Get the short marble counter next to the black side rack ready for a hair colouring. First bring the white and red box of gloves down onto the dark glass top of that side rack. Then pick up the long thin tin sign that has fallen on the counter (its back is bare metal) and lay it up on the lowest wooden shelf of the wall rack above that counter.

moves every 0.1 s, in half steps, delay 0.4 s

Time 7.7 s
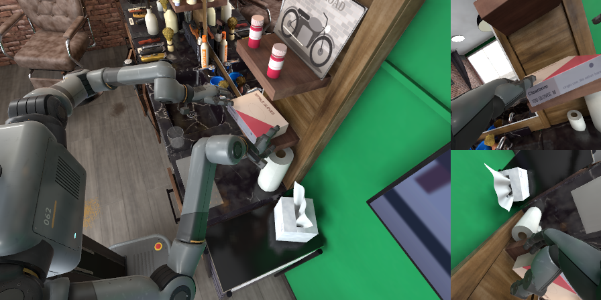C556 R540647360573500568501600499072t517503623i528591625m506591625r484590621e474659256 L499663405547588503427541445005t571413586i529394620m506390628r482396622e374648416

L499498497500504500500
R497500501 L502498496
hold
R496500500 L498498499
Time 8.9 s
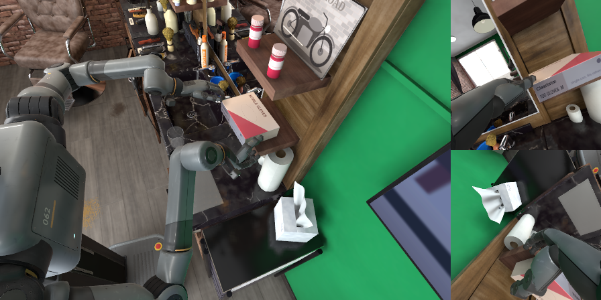C556 R528651352580500561500600500072t517503623i528591625m506591625r483591621e469665252 L489664412547588499423541450003t571413586i529396620m506390628r482396622e361641416

R477500577e534452547 L479508517
R478500576e533444549
R479500574e529442554 L502500501501498503500
R478500571e522444555
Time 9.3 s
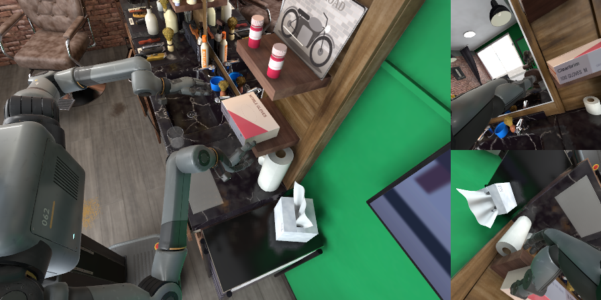C556 R524660358581500558500600500072t517503623i528591625m506591625r483591621e466669253 L476668422547588507433541438004t571413586i529395620m506390628r482396622e349645409

R478498560500500500500e507460553 L499500497500500500500
R482498547 L498500499
R489500526499500502500
hold
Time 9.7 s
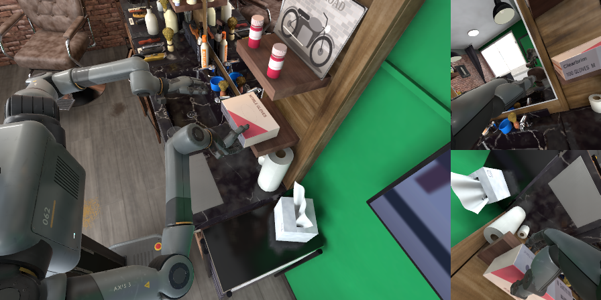C556 R519660375582500558500600500072t517503623i528591625m506591625r483591621e473657263 L475668424546588509435541436004t571413586i529395620m506390628r482396622e347646407

hold
hold
hold
hold
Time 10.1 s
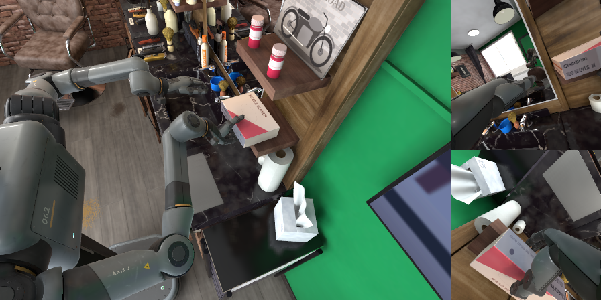C556 R516660383582500557500600500072t517503623i528591625m506591625r483591621e473652273 L474669424546588509435541436004t571413586i529395620m506390628r482396622e347646407

Rt500506500i499494500m500495500r500495500
hold
Rt500506500i499494500m500495500
Rt500505500i499495500m500495500r500495500
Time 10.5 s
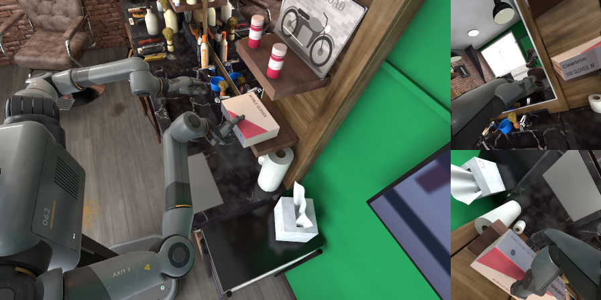C556 R517660383582500557500600500072t517503623i528591625m506591625r483591621e473652273 L474668424546588509435541436004t571413586i529395620m506390628r482396622e347646407

Rt500505500i499495500m500495500r500495500
Ri500495500m500495500r500495500
Rt500504500i500495500m500495500r500495500
Rt500499500i500495500m500495500r500495500
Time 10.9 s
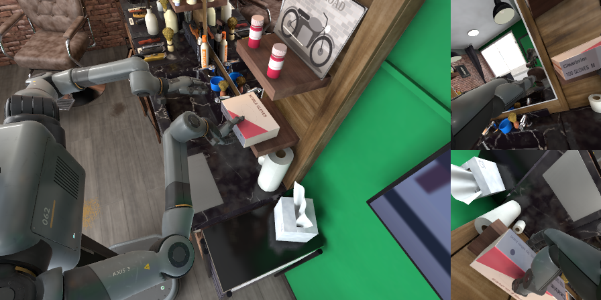C556 R516660383582500557500600500060t517508623i527584625m506586625r484586621e473652272 L474669424546588509435541436004t571413586i529395620m506390628r482396622e347646407

Ri500495500m500495500r500495500
Ri500501500m500495500r500495500
R500498500t500507500i500498500m500499500r500495500
Rt500514499i500495499m500499499r500499500
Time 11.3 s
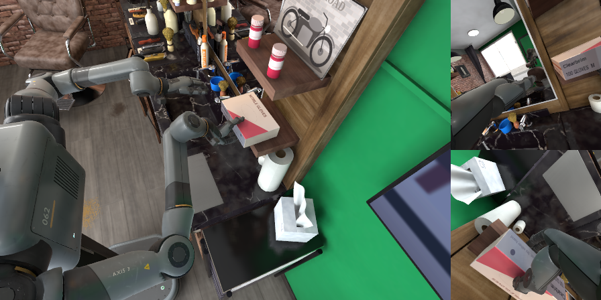C556 R516660383582500557500600500051t517512623i526579625m506580625r484580621e473652272 L474669424546588509435541436004t571413586i529395620m506390628r482396622e347646407

Rt501519498i499491499m500498499r500498499
Rm500496499
R496490498i499490499m500494499
R490476493
R469470480r500497500
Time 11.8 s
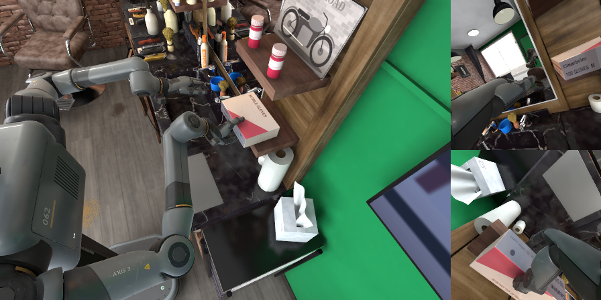C556 R516660383582500557500600499048t517513624i526577625m506578625r485577622e473652273 L474669424546588509435541436004t571413586i529395620m506390628r482396622e347646407

R442478462
R423486445
R417490436
R422502427 L499498497
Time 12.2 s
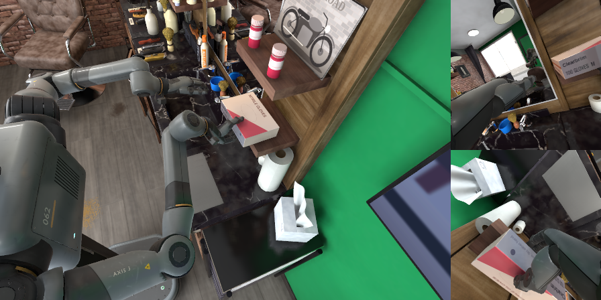C556 R516658382582501557500600499046t517515624i526577625m506578625r485578621e473651272 L475669424546588509435541436004t571413586i529395620m506390628r482396622e347646407

R437522418
R459542413501502498500
R475558411e483540412
R486564411501504498500
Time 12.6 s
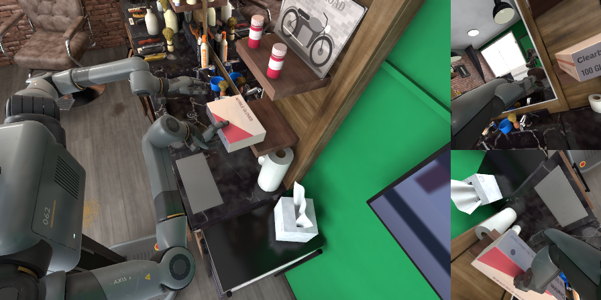C556 R501655372582501558499600499046t517515624i526577625m506578625r485578621e473656265 L474669424546588509435541436004t571413586i529395620m506390628r482396622e347646407

R489566410
R491566411
R492566412
R492564412501502498500
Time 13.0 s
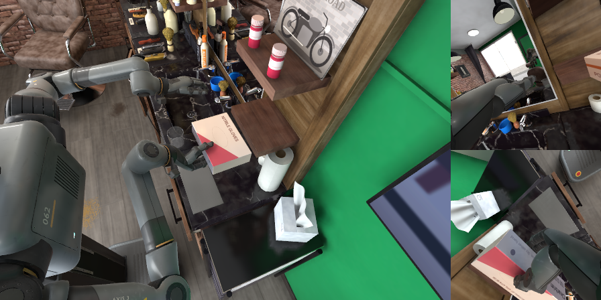C556 R491663354582501557499600499046t517515624i526577625m506578625r485578621e470664249 L475669424546588509435541436004t571413586i529395620m506390628r482396622e347646408

R494564413
R496564413501502498500
R497564411
R497564411503502499500
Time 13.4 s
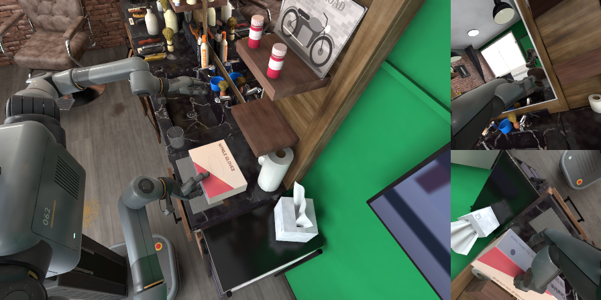C556 R489678335583501556499600499046t517515624i526577625m506578625r485578621e465667227 L475669424546588509435541436004t571413586i529395620m506390628r482396622e347646408

R499564412
R500564413501502498500
R501564411
R504568415500502500500
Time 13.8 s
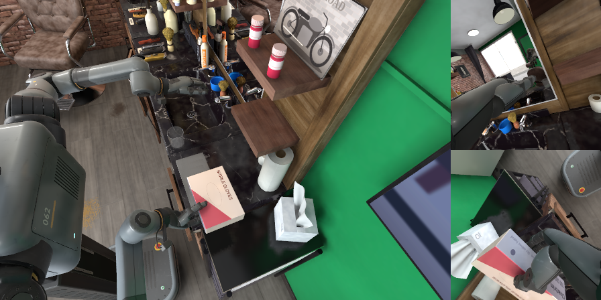C556 R487693315583500555500600499046t517515624i526577625m506578625r485578621e457663206 L475669424546588509435541436004t571413586i529395620m506390628r482396622e347646408

R505572424
R505576437501502498500
R505578452
R505572469
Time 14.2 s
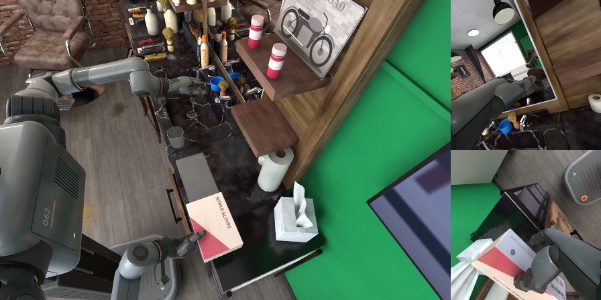C556 R487707296584500554500600500046t517515624i526577625m506578625r485578621e448655191 L475669424546588509435541436004t571413586i529395620m506390628r482396622e347646408

R505562483
R504542491
R501516498
hold
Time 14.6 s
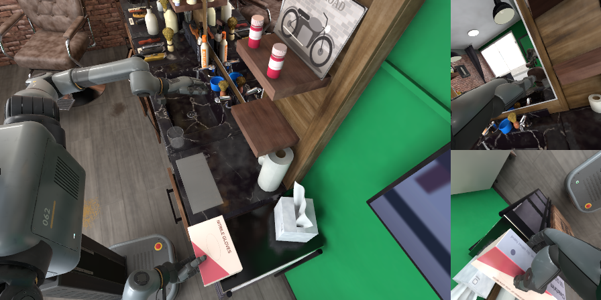C556 R488724282585500553500600500046t517515624i526577625m506578625r485578621e442653186 L475668424546588509435541436004t571413586i529395620m506390628r482396622e347646408

hold
hold
R500498500
R501500498
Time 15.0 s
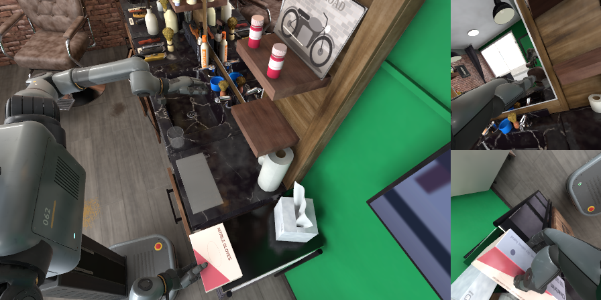C556 R489734280584500553500600500046t517515624i526577625m506578625r485578621e441656188 L475669424546588509435541436004t571413586i529395620m506390628r482396622e347646408

R507516499503500499500
R512532498503498497500
R509534499e506514516
R504528500502500501500t502512499i499492499m500496499r500498500
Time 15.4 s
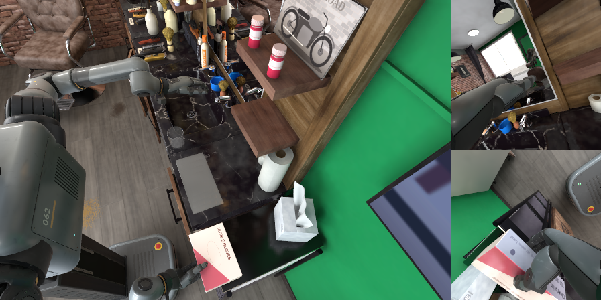C556 R489734280585500553500600500046t517515624i526577625m506578625r485578621e441656188 L475669424546588509435541436004t571413586i529395620m506390628r482396622e347646408

R506516501t501504500i500497500m500498500r500499500
R504504502t500499500i500501500m500501500r500501500
R504500502t500499500i500502500m500502500r500502500
R502500501t500499500i500502500m500502500r500502500
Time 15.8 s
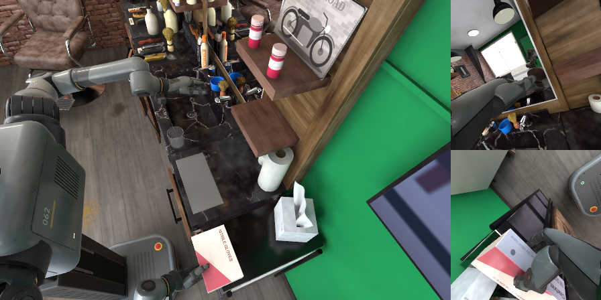C556 R490740280584499554501600501046t517515624i526577625m506578625r485578621e441659190 L475668424546588509435541436004t571413586i529395620m506390628r482396622e347646407

Rt500498500i500502500m500503500r500503500
Rt500495500i501506500m500505500r499506500
Rt500491500i501509500m500508500r499508500
Rt500494500
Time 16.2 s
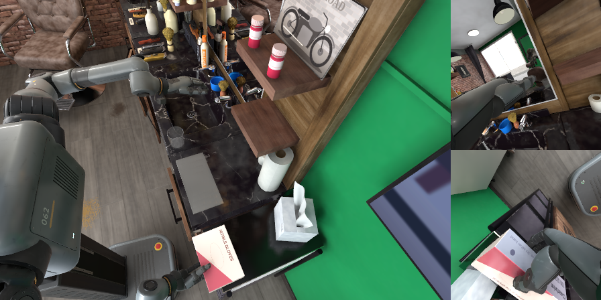C556 R491741280584499554500600502050t517512624i526579625m506579625r484580621e442660191 L474668424546588509435541436004t571413586i529395620m506390628r482396622e347646407

hold
R496500498 L501500498
R480500491 L506508485497496503500
R460500483 L512518468492492508500
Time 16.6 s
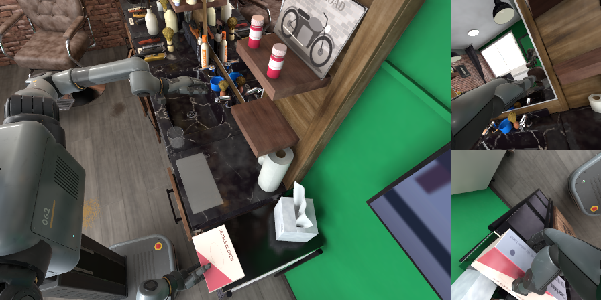C556 R491741280584499554500600502063t517506624i527586625m506586625r484586621e442660191 L474669424546588509435541436004t571413586i529395620m506390628r482396622e347646407

R450500479498500499500 L519530445486488512500
R450498480 L527542427480484515500
R465484496 L530548419480480515500e578544510
R482468516 L531548418481478514500e583554499
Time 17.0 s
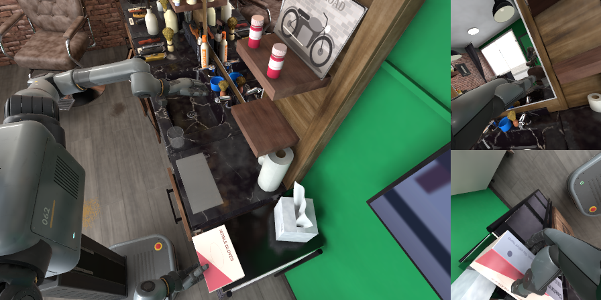C556 R488741279584499554500600502067t517505624i527588625m506588625r484588621e441660191 L475670422545589508435538434004t571413586i529395620m506390628r482396622e348647408

R490454528497500501500 L532550416483476510500e588544499
R492450534 L532550416485476509500e593518507
R510462533 L529548419489476506500e594504510
R532482527 L528550416488474502500e600484515
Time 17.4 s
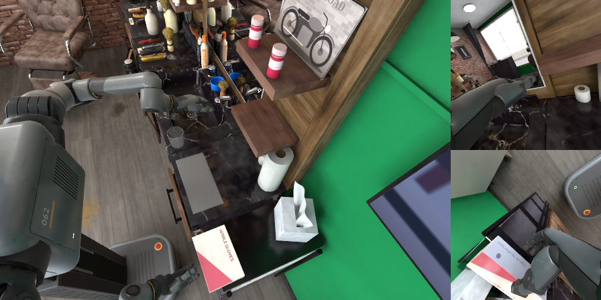C556 R479739277584499554500600501067t517505624i527588625m506588625r484588621e437658187 L480679405534594501442522422004t571413586i529395620m506390628r482396622e361653410

R546494524 L526552413489472500500e609470514
R553498523 L528552416490472498500e615470502
R553500523i500499500 L529552417492472494500e617478487
R553500523i500499500 L527552418493470491500e616482474
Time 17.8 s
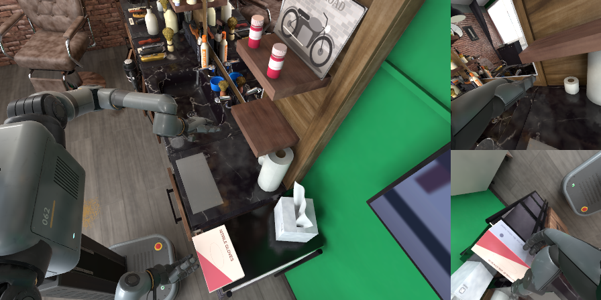C556 R480730283584500554500600500067t517505624i527588625m506588625r484588621e438658187 L486690387530595497457511410004t571413586i529395620m506390628r482396622e381659410

R550500521 L524558430494472489500e600490465
R544498519i500499500 L524564445494476489500e579498458
R529498513t500501500i500499500 L523572466496486494500e555502463
L522574485e536504472
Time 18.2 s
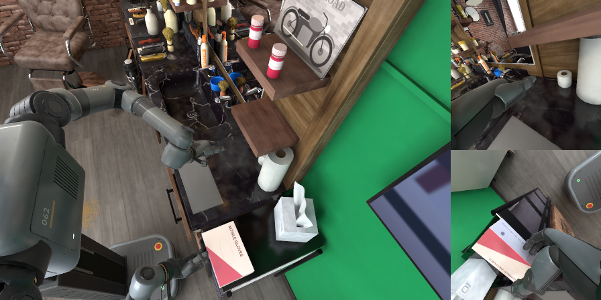C556 R490730288584501554499600500067t517505624i527589625m506588625r484588621e442659191 L492701368534594498478506403004t571413586i529395620m506390628r482396622e406654410

L516566498e523504482
L512550503e514502487
L507528503e508502492
R500500500
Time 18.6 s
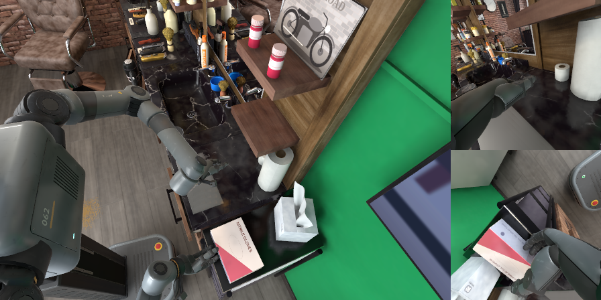C556 R498730291584501554500600500067t517505624i527588625m506588625r484588621e446660194 L498716358540592501492504400004t571413586i529395620m506390628r482396622e424653402

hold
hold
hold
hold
